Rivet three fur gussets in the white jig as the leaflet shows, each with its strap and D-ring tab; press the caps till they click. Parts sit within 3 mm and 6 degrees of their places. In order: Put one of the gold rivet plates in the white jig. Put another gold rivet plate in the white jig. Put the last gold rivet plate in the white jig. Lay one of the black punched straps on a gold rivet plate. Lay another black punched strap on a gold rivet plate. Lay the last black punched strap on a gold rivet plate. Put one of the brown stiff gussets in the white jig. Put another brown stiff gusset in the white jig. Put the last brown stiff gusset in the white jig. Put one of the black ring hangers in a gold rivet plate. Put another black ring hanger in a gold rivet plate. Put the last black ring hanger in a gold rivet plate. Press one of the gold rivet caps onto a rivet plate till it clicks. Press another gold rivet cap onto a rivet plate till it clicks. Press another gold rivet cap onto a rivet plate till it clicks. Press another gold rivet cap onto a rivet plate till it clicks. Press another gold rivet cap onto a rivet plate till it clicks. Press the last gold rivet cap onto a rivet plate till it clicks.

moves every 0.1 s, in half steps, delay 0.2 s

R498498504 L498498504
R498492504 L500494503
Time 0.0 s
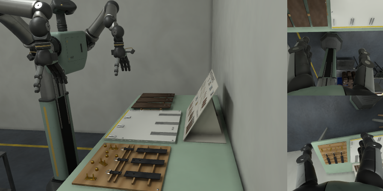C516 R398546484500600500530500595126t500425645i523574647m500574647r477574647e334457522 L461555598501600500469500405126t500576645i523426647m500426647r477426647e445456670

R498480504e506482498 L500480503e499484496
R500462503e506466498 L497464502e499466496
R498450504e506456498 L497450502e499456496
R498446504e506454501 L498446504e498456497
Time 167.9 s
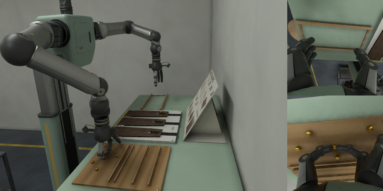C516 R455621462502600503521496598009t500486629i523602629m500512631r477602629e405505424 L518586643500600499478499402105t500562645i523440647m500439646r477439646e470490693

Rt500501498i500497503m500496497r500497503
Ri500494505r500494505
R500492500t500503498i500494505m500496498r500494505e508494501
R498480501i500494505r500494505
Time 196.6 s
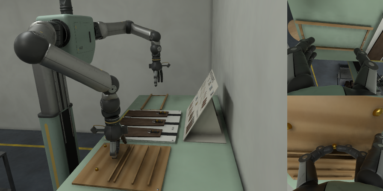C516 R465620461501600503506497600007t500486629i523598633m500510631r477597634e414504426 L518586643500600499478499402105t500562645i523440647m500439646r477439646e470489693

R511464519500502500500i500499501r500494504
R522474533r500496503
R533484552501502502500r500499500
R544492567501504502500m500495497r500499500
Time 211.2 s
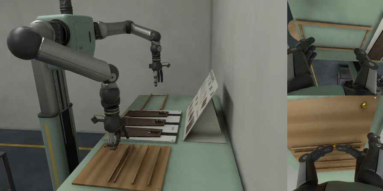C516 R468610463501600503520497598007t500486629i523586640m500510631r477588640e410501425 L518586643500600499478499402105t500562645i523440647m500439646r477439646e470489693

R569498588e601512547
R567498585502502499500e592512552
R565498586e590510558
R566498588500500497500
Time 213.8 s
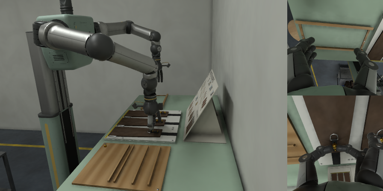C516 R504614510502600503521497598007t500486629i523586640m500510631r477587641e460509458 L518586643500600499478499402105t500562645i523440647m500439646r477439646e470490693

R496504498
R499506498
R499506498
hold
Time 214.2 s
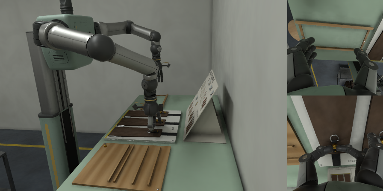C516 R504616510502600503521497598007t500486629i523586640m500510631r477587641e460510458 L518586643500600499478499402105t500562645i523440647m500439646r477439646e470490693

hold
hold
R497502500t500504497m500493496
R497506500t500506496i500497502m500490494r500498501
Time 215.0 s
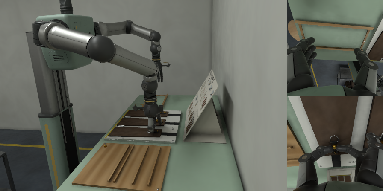C516 R504617510502600503521497598007t500486628i523584642m500510630r477586642e460511459 L518586643500600499478499402105t500562645i523440647m500439646r477439646e470490693

Rr500497502
hold
hold
R498504497t500505498i500496502m500492497r500499500
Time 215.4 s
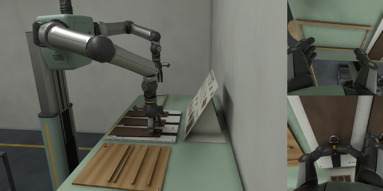C516 R505617510502600503521496598007t500486628i523582643m500511630r477582643e460511459 L518586643500600499478499402105t500562645i523440647m500439646r477439646e470490693

R498500497t500504499m500493498r500501499
R496496498m500494498r500500499
R496492498r500499500
Rt500503498i500499501m500495497
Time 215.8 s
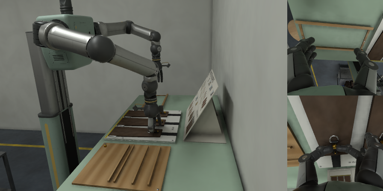C516 R505617510502600503521497598007t500486629i523580644m500510631r477581644e460511459 L518587643500600499478499402105t500562645i523440647m500439646r477439646e470490693

Ri500502500r500501500
Ri500503499m500496498r500502499
Ri500503498r500503498
Ri500503498r500503498
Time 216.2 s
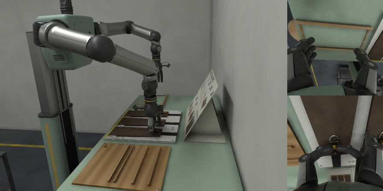C516 R504616510502600503521497598007t500486629i523581644m500510631r477581644e460511458 L518586643500600499478499402105t500562645i523440647m500439646r477439646e470490693

Rr500503498
Ri500503499r500503499
R499502498
R499504498e505500506
R496504498e502498503
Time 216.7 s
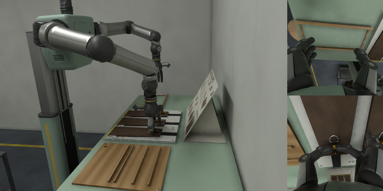C516 R504616510502600503521497598007t500486629i523584642m500510631r477584642e460511458 L518586643500600499478499402105t500562645i523440647m500439646r477439646e470490693

Ri500501499e501500502
hold
hold
Rt500502499m500497499r500501499
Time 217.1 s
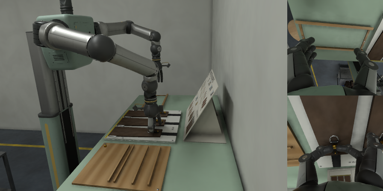C516 R504617510502600503521497598007t500486629i523586641m500510631r477586642e460510459 L518587643500600499478499402105t500562645i523440647m500439646r477439646e470489693

Rt500501500i500499500m500499500r500501500
Rt500499500m500501500r500500501
Rr500499500
Rt500498500m500501500r500499500
Rt500498500m500502500
Rt500496500m500504500r500501500
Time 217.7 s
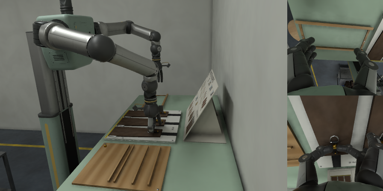C516 R504617510502600503521497598008t500486629i523585641m500511631r477586642e460510459 L518586643500600499478499402105t500562645i523440647m500439646r477439646e470490693

Rt500496500m500506500
Rt500497500i500504498r500504497
Rt500499500i500508495r500507495
R499496498i500510493m500501500r500512491
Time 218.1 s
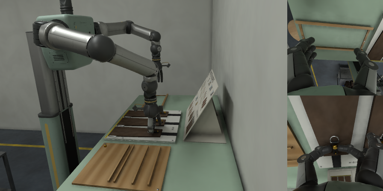C516 R504617510502600503521497598016t500482629i523585641m500516630r477587641e460510459 L518586643500600499478499402105t500562645i523440647m500439646r477439646e470490693

R499484498i500510493r500511491
R496472498i500507495r500509493
R480468493500496500500i500505496
R460470482500490500500i500505497r500503498
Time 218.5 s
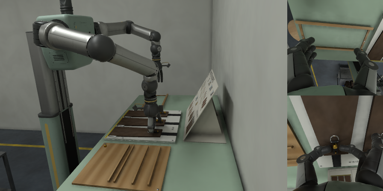C516 R504616510502600503521497598019t500481629i523595635m500517631r477597634e460510458 L518586643500600499478499402105t500562645i523440647m500439646r477439646e470490693

R444480474500480500500
R433492470501470502500i500503498
R420498465501464502500e458486456
R410498462500462500500
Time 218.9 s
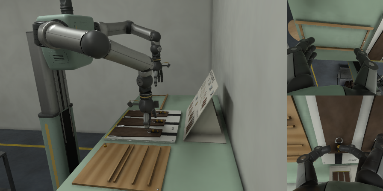C516 R497610507502600503513497599019t500481629i523602630m500517631r477602629e456506452 L518586643500600499478499402105t500562645i523440647m500439646r477439646e470490693

R407498461500464500500
R407500461500464500500
R409500460500464500500
R409500460498464501500
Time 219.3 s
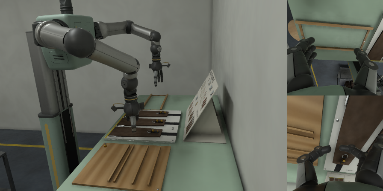C516 R479610498501600503486497599019t500481629i523603629m500517631r477602630e444504441 L518586643500600499478499402105t500562645i523440647m500439646r477439646e470489693

R412500460500462503500
R417502464501464502500e433490470
R428510469500472500500e438494473
R446518477500480500500
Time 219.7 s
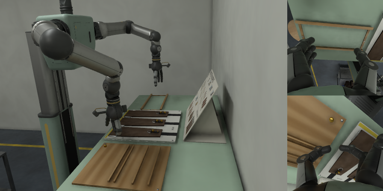C516 R460610490500600503459498591019t500481629i523603629m500517631r477602630e428503431 L518586643500600499478499402105t500562645i523440647m500439646r477439646e470489693

R468526486
R489528495500496500500
R498518501
R498506501
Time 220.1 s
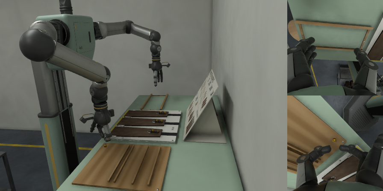C516 R449614484500600503445497583019t500481629i523603629m500517631r477602630e418503427 L518586643500600499478499402105t500562645i523440647m500439646r477439646e470489693

hold
hold
R497508500500502500500
R499518498
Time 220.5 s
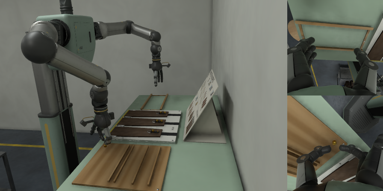C516 R449617484499600503444497583019t500481629i523603629m500517631r477602630e418505427 L518586643500600499478499402105t500562645i523440647m500439646r477439646e470489693

R499520498
R498518501
R498510501
hold
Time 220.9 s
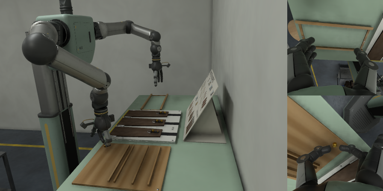C516 R449620484499600503445497583019t500481629i523603629m500517631r477602630e419506428 L518586643500600499478499402105t500562645i523440647m500439646r477439646e470489693

hold
Rt500504500m500497500
Rt500505500m500495500
Rm500495500
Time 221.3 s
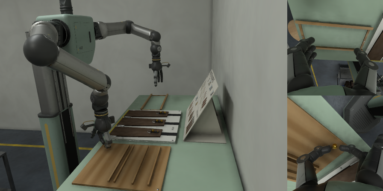C516 R449621484499600503445497583019t500481629i523603629m500517631r477602630e419507428 L518586643500600499478499402105t500562645i523440647m500439646r477439646e470489693

Rt500504500m500495500
Rt500503500m500495500
Rt500503500m500495500
Rt500499499m500499499
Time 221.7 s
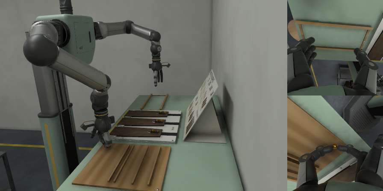C516 R449621484499600503445497583008t500486629i523603629m500512631r477602630e419507428 L518586643500600499478499402105t500562645i523440647m500439646r477439646e470489693

Rt500501498i500498501m500496497r500499501
R497494500t500502498i500495504r500496503
R498482501t500503498i500494505m500496498r500494505
R501468502i500494505r500495504
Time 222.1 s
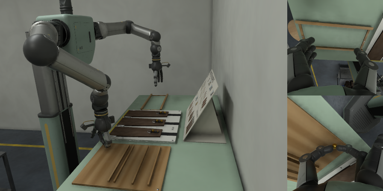C516 R449621484499600503445497583007t500486629i523601630m500510630r477602630e419507428 L518586643500600499478499402105t500562645i523440647m500439646r477439646e470489693

R504458502i500494505r500494505
R512460506500502500500i500493505r500494504
R524470510500504500500i500495503r500496502
R535484514500512500500
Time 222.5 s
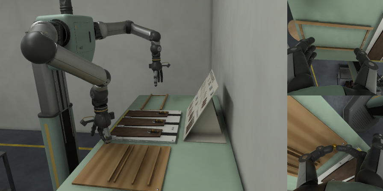C516 R449615485499600503445497583007t500486629i523595635m500510630r477596635e418504427 L518586643500600499478499402105t500562645i523440647m500439646r477439646e470489693

R553490521500524500500i500497502r500496502
R569494526500530500500e570498531
R586498534500534500500i500497502r500496503e585496542
R596498536500536500500e584502547
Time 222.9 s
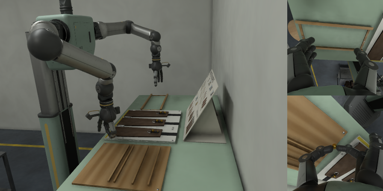C516 R459610488500600503456497590007t500486629i523589639m500510630r477590639e429503431 L518586643500600499478499402105t500562645i523440647m500439646r477439646e470490693

R597498538500538500500e577510551
R598498540499538498500e573508553
R597498538499536498500e567510555
R596498536502536499500e561512557
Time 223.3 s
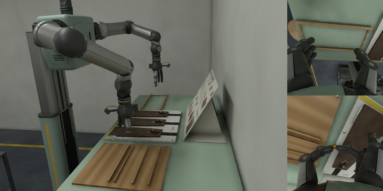C516 R480610497500600503482497598007t500486629i523587641m500510630r477587641e446504442 L518586643500600499478499402105t500562645i523440647m500439646r477439646e470490693

R594498538502536499500e559508561
R584500533499532498500
R566502526499528498500
R545508517500520497500
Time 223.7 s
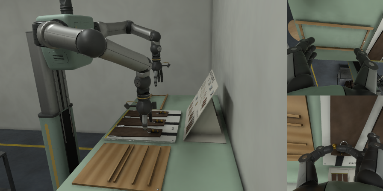C516 R499610504501600504507496600007t500486629i523587641m500510630r477587641e456505452 L518586643500600499478499402105t500562645i523440647m500439646r477439646e470489693

R523518508
R508518501
R502508499500500500500
hold
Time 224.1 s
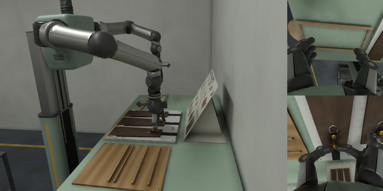C516 R510613509502600503521497598007t500486629i523587641m500510630r477587641e462508460 L518587643500600499478499402105t500562645i523440647m500439646r477439646e470489693

hold
hold
R496502498
R495504496
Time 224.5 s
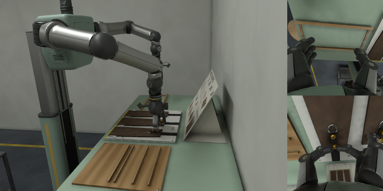C516 R510614509501600503521497598007t500486629i523587641m500510630r477587641e462509461 L518586643500600499478499402105t500562645i523440647m500439646r477439646e470489693

R496506495
R498506497
R497506500
R497504500
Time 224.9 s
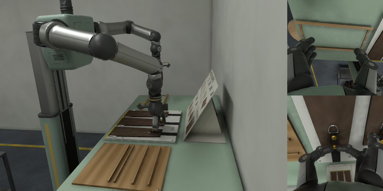C516 R510615509501600503521497598007t500486629i523587641m500510630r477587641e462509461 L518586643500600499478499402105t500562645i523440647m500439646r477439646e470489693

R499504498
R499504498
hold
hold
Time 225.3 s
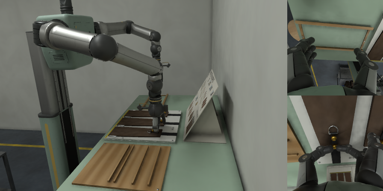C516 R510617509501600503521497598007t500486629i523587641m500510630r477587641e462510461 L518586643500600499478499402105t500562645i523440647m500439646r477439646e470489693

R497504500t500504498m500495497
R497508500t500506497i500498501m500491495r500498501
R497510500i500496502m500490495r500497502
R497512500i500495502r500495502
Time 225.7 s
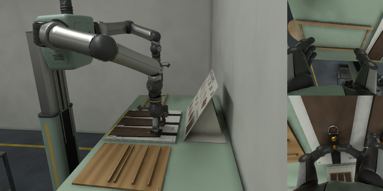C516 R510617509501600503521497598007t500486629i523587641m500511630r477587641e462510461 L518586643500600499478499402105t500562645i523440647m500439646r477439646e470489693

Ri500495503r500496502
R496510498i500495502r500496502
Ri500496502r500496502
hold
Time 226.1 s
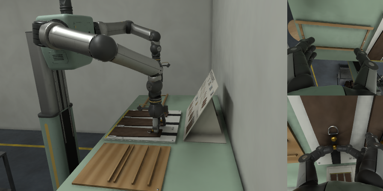C516 R510617509502600503521497598007t500486628i523582643m500511630r477582643e462511461 L518586643500600499478499402105t500562645i523440647m500439646r477439646e470489693

hold
R496506498t500505498m500492496
R496502498t500504499m500493497
R496496498
R496494498t500503499m500494498
R497494500i500501499r500501499
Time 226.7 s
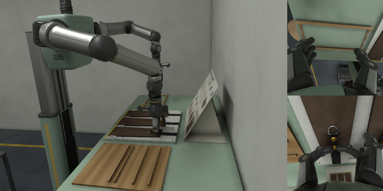C516 R510617509502600503521497598007t500486628i523579645m500511630r477578645e462511461 L518587643500600499478499402105t500562645i523440647m500439646r477439646e470489693

Ri500503499m500495497r500503499
Ri500504498r500504498
Ri500504498r500504498
Rr500503498
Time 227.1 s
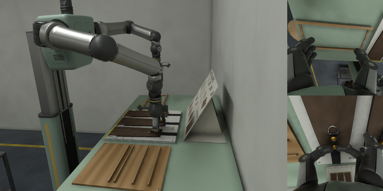C516 R510616509501600503521497598007t500486629i523579644m500510631r477579644e462510461 L518586643500600499478499402105t500562645i523440647m500439646r477439646e470489693

Ri500503499m500496498r500503498
R498502497i500502499
R496504498
R497504500
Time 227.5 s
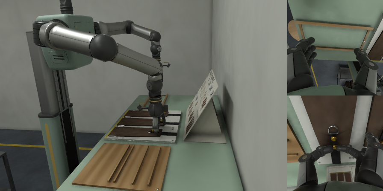C516 R510616509501600503521497598007t500486629i523584642m500510631r477583642e462510461 L518586643500600499478499402105t500562645i523440647m500439646r477439646e470489693

Ri500501499r500502499
hold
hold
Rt500501500m500498499r500500501
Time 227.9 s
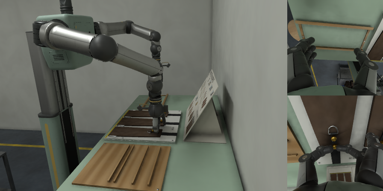C516 R510617509502600503521497598007t500486629i523585641m500510631r477586641e462511461 L518586643500600499478499402105t500562645i523440647m500439646r477439646e470489693

Rt500500501i500499500m500499500r500499500
Rt500499500m500501500
Rr500499500
Rt500498500m500502500
Rt500497500m500502500
Rt500493501i500502500m500506500r500501500
Rt500491501i500510495m500509500r500509495
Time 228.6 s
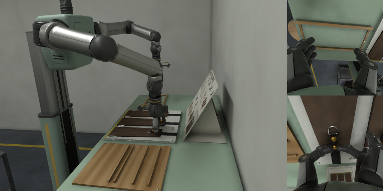C516 R510617509501600503521497598009t500485628i523584641m500512631r477585641e462511461 L518586643500600499478499402105t500562645i523440647m500439646r477439646e470489693

Rt500494500i500513492r500513492
Ri500512491r500512491
Rt500499500i500509493r500508493
hold
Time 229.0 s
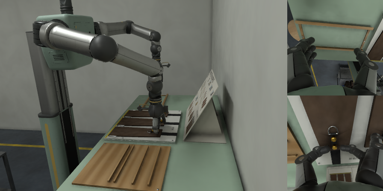C516 R510617509501600503521497598024t500478629i523595636m500520631r477596635e462511461 L518586643500600499478499402105t500562645i523440647m500439646r477439646e470489693

R498492497i500503497
R498480497
R499468506i500501499
R502456516i500502498
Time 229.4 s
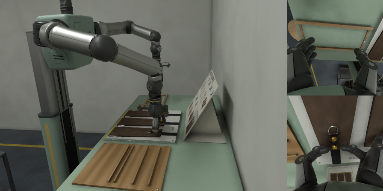C516 R510616509501600503521497598026t500477629i523601631m500521631r477597634e462511461 L518586643500600499478499402105t500562645i523440647m500439646r477439646e470489693

R506452535r500504496e521472522
R514454559i500504496
R518458576497500500500i500503497
R520458585i500503498
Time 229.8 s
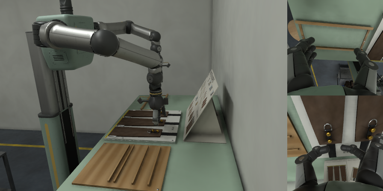C516 R512606516502600503521497598026t500477629i523599632m500521631r477597634e465505465 L518586643500600499478499402105t500562645i523440647m500439646r477439646e470490693

R519458583498500501500e542476578
R518460576498500501500i500504496e538458579
R514470559497500500500i500502498e528458569
R508480539e518472549
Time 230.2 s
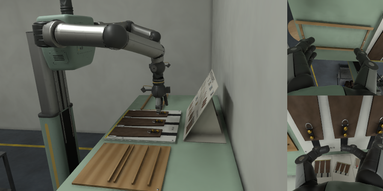C516 R516598534501600501521499598026t500477629i523601630m500521631r477596634e473499480 L518586643500600499478499402105t500562645i523440647m500439646r477439646e470490693

R503488518e509484526
R499494506
hold
hold
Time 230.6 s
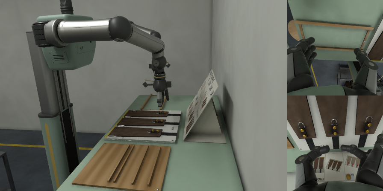C516 R518595540501600500521500598026t500477629i523602629m500521631r477596634e475494486 L518587643500600499478499402105t500562645i523440647m500439646r477439646e470490693

hold
hold
hold
hold
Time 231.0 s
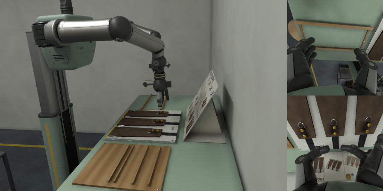C516 R518595540501600500521500598026t500477629i523602629m500521631r477596634e475494486 L518586643500600499478499402105t500562645i523440647m500439646r477439646e470490693

hold
hold
hold
hold
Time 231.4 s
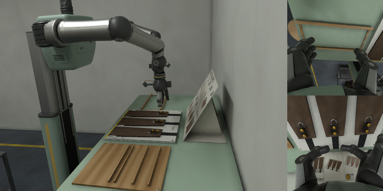C516 R518595540501600500521500598026t500477629i523602629m500521631r477596634e475494486 L518586643500600499478499402105t500562645i523440647m500439646r477439646e470490693

hold
hold
hold
